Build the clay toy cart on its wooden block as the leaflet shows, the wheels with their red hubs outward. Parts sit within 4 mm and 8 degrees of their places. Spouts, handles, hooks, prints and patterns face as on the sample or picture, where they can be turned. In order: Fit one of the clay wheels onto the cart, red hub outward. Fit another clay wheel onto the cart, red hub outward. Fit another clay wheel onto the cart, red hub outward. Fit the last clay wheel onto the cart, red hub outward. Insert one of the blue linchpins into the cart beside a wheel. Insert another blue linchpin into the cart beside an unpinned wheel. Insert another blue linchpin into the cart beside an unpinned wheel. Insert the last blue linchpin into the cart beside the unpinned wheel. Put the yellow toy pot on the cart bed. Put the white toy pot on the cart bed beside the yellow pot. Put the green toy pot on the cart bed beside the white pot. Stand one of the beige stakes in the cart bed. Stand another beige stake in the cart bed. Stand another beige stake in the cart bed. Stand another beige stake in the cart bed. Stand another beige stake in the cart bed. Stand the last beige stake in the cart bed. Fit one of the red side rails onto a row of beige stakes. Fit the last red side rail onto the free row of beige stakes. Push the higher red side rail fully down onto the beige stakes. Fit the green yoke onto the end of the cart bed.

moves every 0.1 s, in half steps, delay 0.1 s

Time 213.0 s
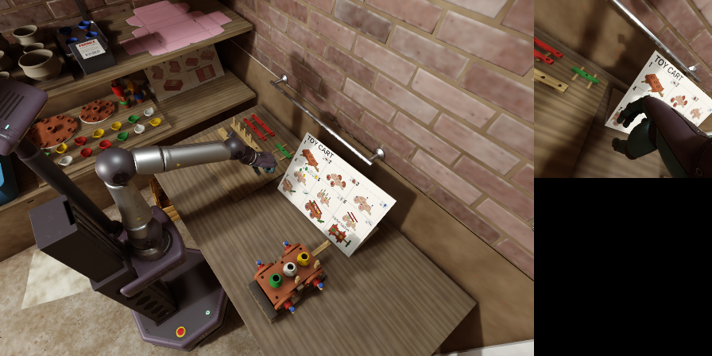C554 R498726433501600500590499544026t515526625i524567626m506567625r490540566l479539559e406644370

R466518625
R466516625500502500500
R466518625
R468518626
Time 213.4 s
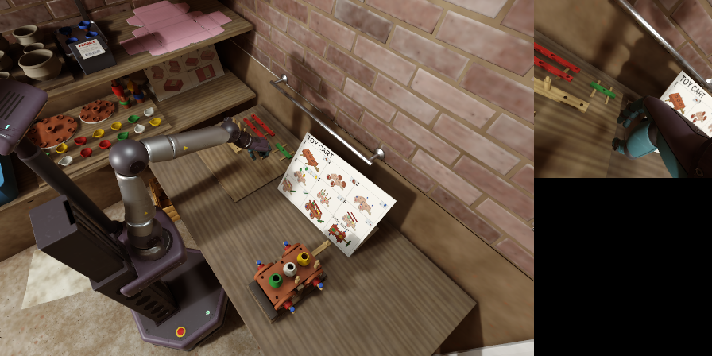C554 R493729453501600500590499544026t515526625i524567626m506567625r490540566l479539559e410647381

R468518626
R469516624
R467518623499500502500
R468518621
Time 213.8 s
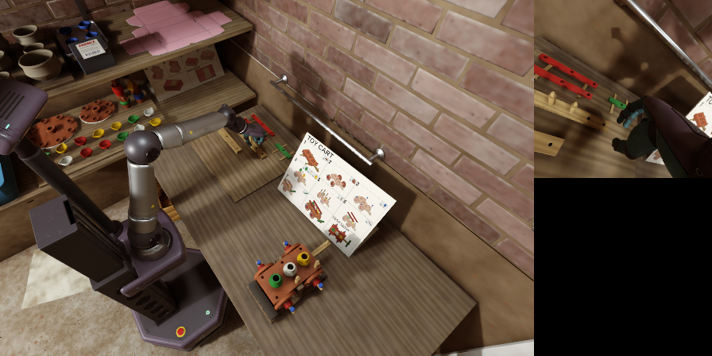C554 R487732476501600500590499544026t515526625i524567626m506567625r490540566l479539559e414653395

R468520615
R477532586
R485546553
R495554522
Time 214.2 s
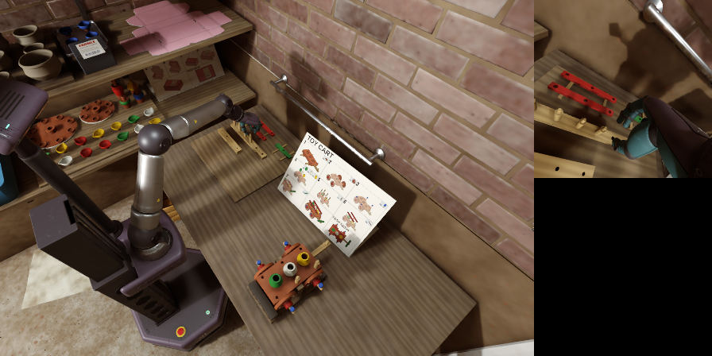C554 R482737495500600499590500544026t515526625i524567626m506567625r490540566l479539559e416660407

R497554507
R498550499
R500544496
R500528496
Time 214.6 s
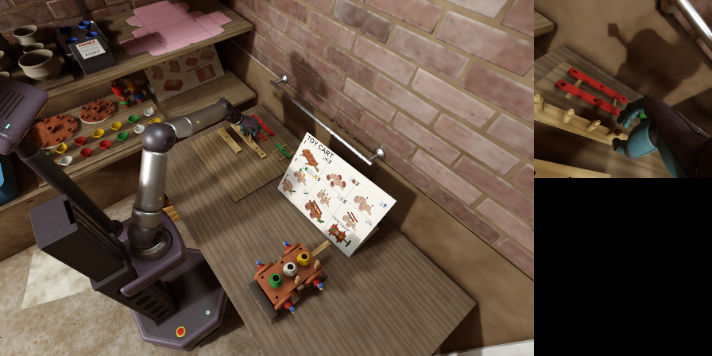C554 R482746497500600499590500544026t515526625i524567626m506567625r490540566l479539559e416663411

hold
hold
hold
hold
hold
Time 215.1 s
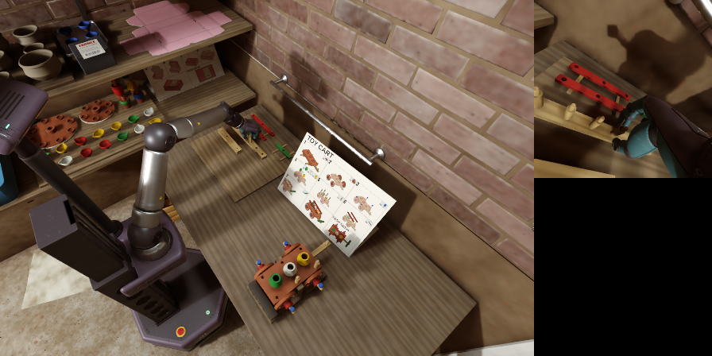C554 R482749496500600499590500544026t515526625i524567626m506567625r490540566l479539559e416663411

R502498496
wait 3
R497496497
hold
R497494497502500501500
